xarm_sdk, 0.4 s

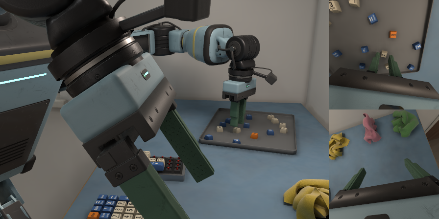R 690 -207 209, 52 22 -83, 39 -92 1, 110. L 470 504 38, 0 -1 -100, -14 -99 1, 25. Base. Camera 805 -443 363, -50 82 -28, 85 52 1
right.set_servo_cartesian([690.3, -207.3, 209.4, 179.6, -34.4, 23.1])
right.set_gripper_position(850)
left.set_servo_cartesian([470.3, 503.9, 38.3, 179.5, 0.2, -7.8])
left.set_gripper_position(193)
base.move(0.0, 0.0, 0.0)

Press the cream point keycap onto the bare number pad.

right.set_servo_cartesian([690.4, -207.4, 209.7, 179.6, -34.4, 23.1])
left.set_servo_cartesian([470.6, 503.6, 35.1, 179.7, 0.1, -8.0])
base.move(-0.2, 0.0, 0.0)
